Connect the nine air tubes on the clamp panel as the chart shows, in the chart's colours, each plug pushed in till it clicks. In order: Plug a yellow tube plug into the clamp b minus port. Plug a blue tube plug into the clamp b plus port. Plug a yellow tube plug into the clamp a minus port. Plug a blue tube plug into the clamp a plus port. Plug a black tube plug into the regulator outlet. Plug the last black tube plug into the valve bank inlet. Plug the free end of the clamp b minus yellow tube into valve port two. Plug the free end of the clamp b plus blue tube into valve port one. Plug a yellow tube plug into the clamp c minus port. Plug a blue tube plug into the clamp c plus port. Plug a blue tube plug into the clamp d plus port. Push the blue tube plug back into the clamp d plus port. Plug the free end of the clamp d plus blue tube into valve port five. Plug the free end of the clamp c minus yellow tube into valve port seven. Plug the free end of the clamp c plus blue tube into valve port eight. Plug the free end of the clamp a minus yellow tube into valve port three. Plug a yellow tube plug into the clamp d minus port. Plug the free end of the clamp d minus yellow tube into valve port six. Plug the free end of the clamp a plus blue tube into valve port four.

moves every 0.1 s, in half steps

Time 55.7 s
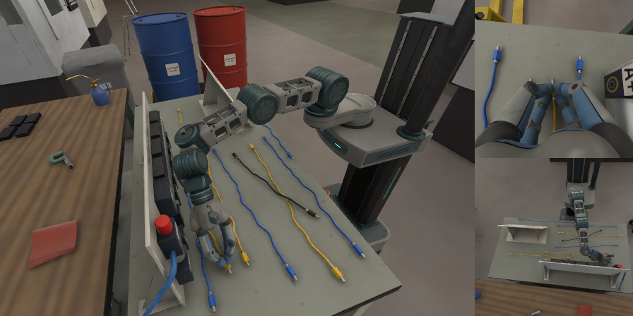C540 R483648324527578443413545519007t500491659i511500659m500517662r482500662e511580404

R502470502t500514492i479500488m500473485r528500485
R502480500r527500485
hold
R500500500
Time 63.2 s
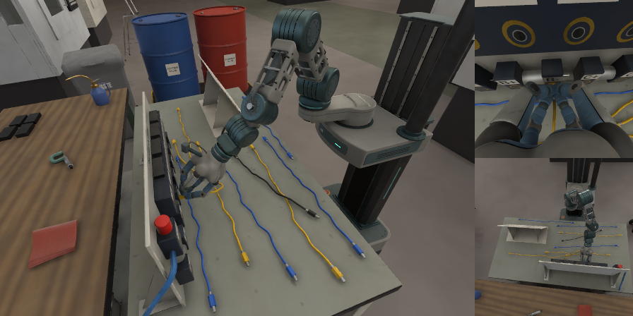C540 R454634371430569482530551581001t500494657i510500658m500514660r485500660e536537413

R498496502t500490499i501500495m500497493r504500493
Rt500480502i516500499m500512497r489500497
R502498502t500484501m500513498r488500498
R505498503t500489501m500513500r488500499
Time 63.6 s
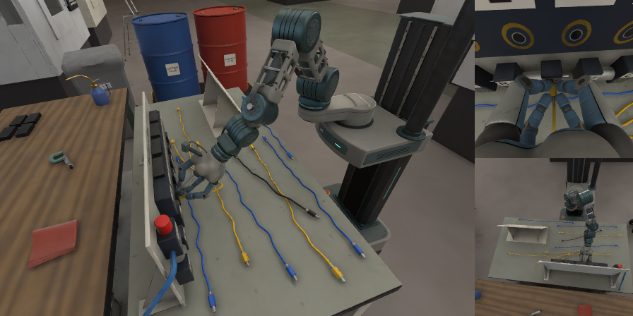C540 R453634371429568482530552580024t500479657i521500657m500522657r478500657e536537413

R506494501t500493500m500505500r495500500
R508492502r499500500
R511484504t500496500
R517476506t500500501i501500500
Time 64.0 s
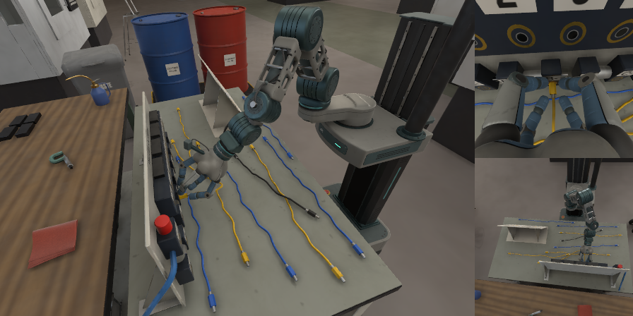C540 R455632372429568482529552580036t500472657i526500657m500527657r473500657e538535414

R523466509
R529462510t500502500
R534466511500498498500
R542474513500494498500
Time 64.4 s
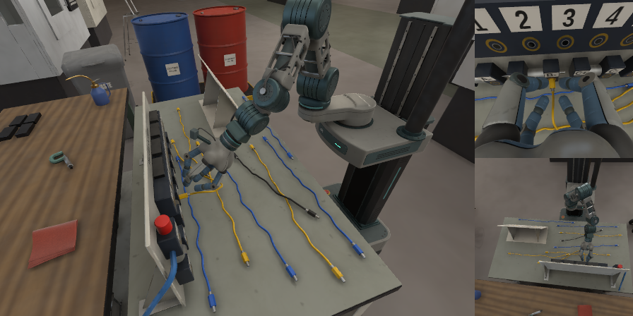C540 R461625374429568481529552580035t500474657i526500657m500527657r473500657e544529419

R550476517500492498500
R552474517502492498500
R542478513502494498500
R527486506500496498500
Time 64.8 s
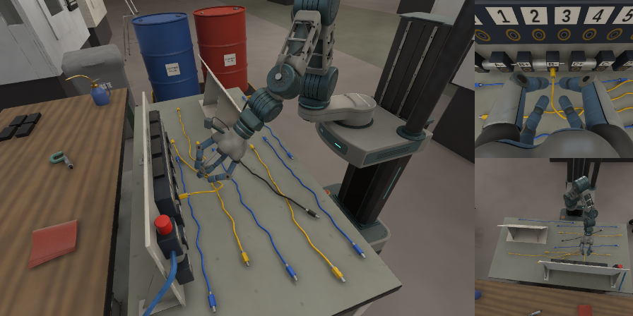C540 R471619377431569478525551582034t500474657i526500657m500527657r473500657e551524427

R516494503
R510496502
R506498501
hold
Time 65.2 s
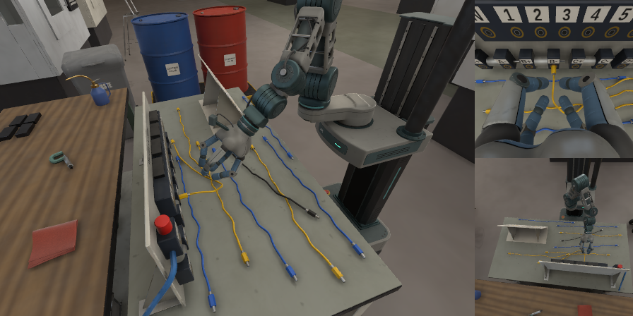C540 R474618378431569478525551582034t500474657i526500657m500527657r473500657e553523428

R502500500
hold
hold
hold
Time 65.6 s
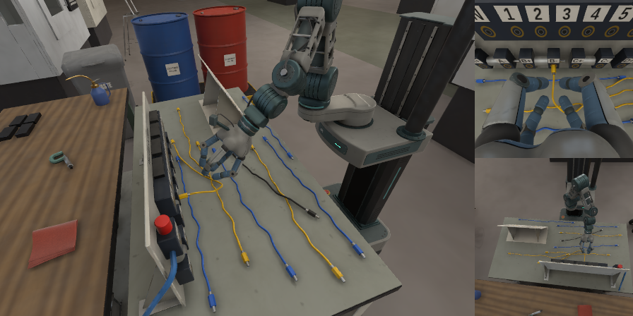C540 R474618378431569478525551582034t500474657i526500657m500527657r473500657e553523429

R510500473t500505500i496500500m500496500r504500500
R522502445
R531504421t500505500i495500500m500496500r504500500e505512448
R535506411500500502500t500505500i495500500m500496500r504500500
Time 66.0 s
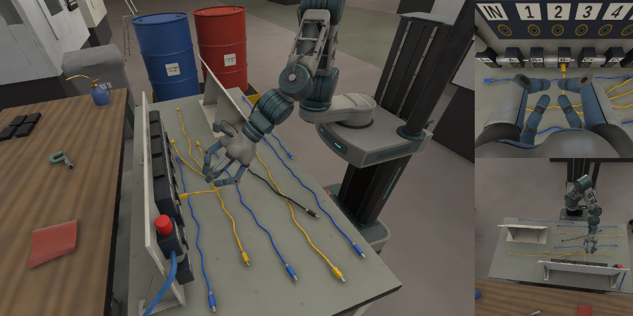C540 R478619368431569478525551582026t500479657i523500657m500524657r477500657e554524422

R533510413t500505500i495500500m500496500r504500500
R530514414499498504500t500505500i495500500m500496500r504500500e520508412
R526518414t500505500i495500500m500496500r504500500e530506398
R529524410499500504500t500505500i495500500m500496500r504500500e533512390
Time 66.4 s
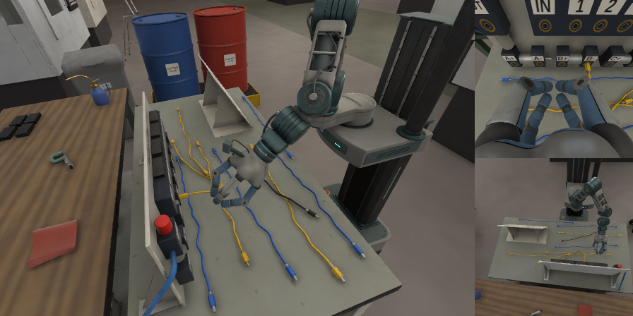C540 R484622350430568477523552582015t500485657i517500657m500519657r481500657e557527404

R526530407t500504500i495500500m500496500r504500500e531524392
R521536410i496500500m500496500r504500500e528532396
R516544413499500504500m500496500r504500500e523542403
R511548417m500496500r504500500e517550410
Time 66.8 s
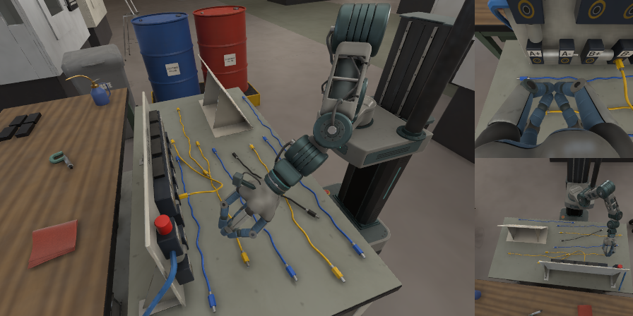C540 R488629331429567477523552582007t500488658i513500658m500514657r486500657e563533382

R506544434t500503498i495500497m500497498r504500498e511548429
R504534454t500501500i498500500m500499500r501500500e508536451
R501520474498500502500i499500500m500499500r502500500
R499510485
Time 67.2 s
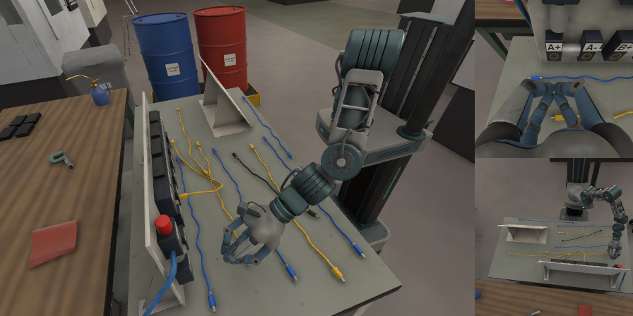C540 R489637320429566477522553582005t500489658i513500658m500513657r487500658e565541371

R499506494r502500500
R499502496t500500499
hold
R500500500
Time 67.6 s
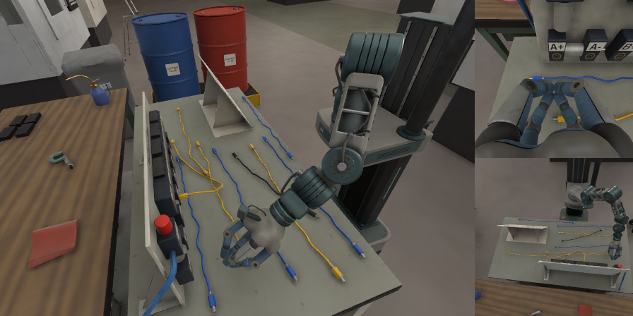C540 R489637319428566476522554581006t500488657i513500658m500513657r487500658e565542370

Rt500501500
hold
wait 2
R477512493499500504500t500506499i494500499m500495500r506500499
R452524484499500506500
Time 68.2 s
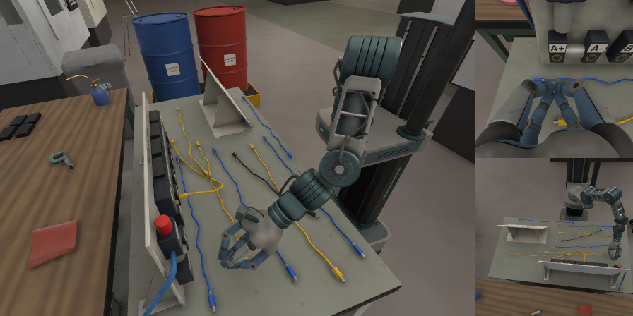C540 R486639317427564476521554581003t500489658i512500659m500512658r488500659e564543369

R435534480498500508500t500506499i493500499m500495500r507500499
R433534480498500508500t500505498i493500497m500494497r507500497
R442532484496500507500t500514492i480500488m500481489r520500488
R452530486497498505500t500523486i467500477m500468478r533500477
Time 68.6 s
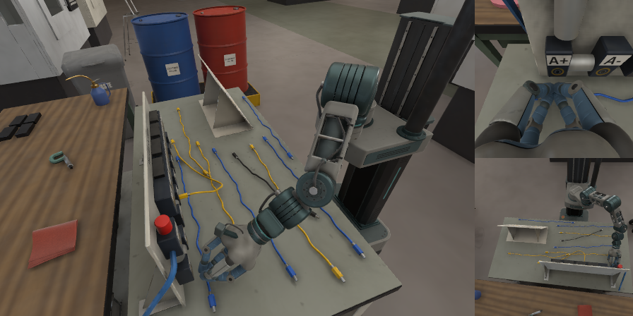C540 R473646313424560476519556581000t500491658i510500659m500510658r490500659e556555365

R464528488t500529480i459500467m500461468r541500467
R475528493
R486528497m500462469
R498524500
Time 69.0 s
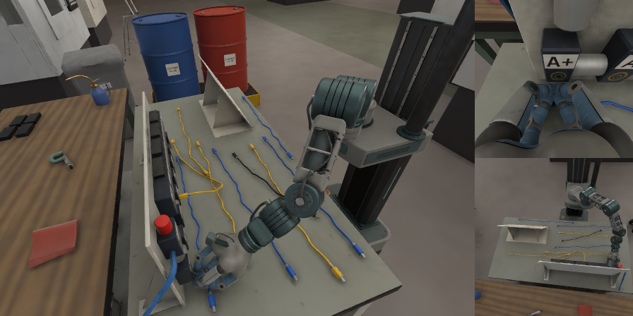C540 R469652312424560475518556581000t500492658i509500658m500509658r491500658e552562364

R521514506
R544504513
R556500518
R557500518
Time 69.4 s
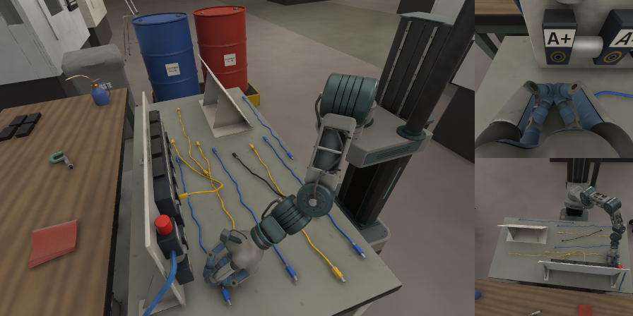C540 R477653315424560474517557580000t500492658i509500658m500509658r491500658e555559363

R556494518
R552484517
R538468512
R521458508
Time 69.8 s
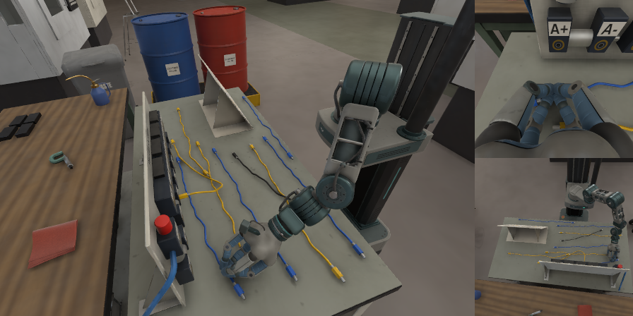C540 R487648318424559474517557580000t500492658i509500658m500509658r491500658e564553362

R507470506
R502488500
hold
hold
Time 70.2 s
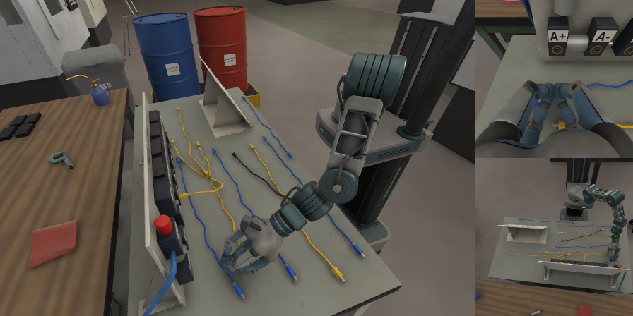C540 R487646318424560475518557580000t500492658i509500658m500509658r491500658e565550364

hold
R511494506500490498500t500524483i465500472m500466473r535500472
R523490515500478498500t500508492i484500486m500485487r516500486
R528488520501468496500t500487500i508500497m500509498r492500497
